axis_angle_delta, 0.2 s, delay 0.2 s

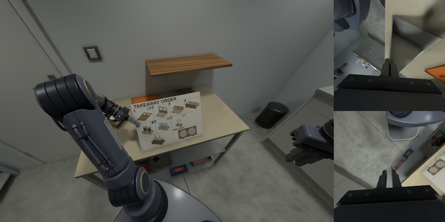R 356 -234 318, 0 0 -100, 0 100 0, 14. L 310 385 166, 27 -74 -61, 59 63 -50, 3. Base. Camera 42 41 665, 62 35 -70, 49 -87 0

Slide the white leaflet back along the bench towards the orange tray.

right position: 0.0 0.0 0.0
left position: -2.1 2.0 0.0; rotation: -0.39 0.70 0.60 0.1; gripper: 3.0
base: 0.0 0.0 0.0
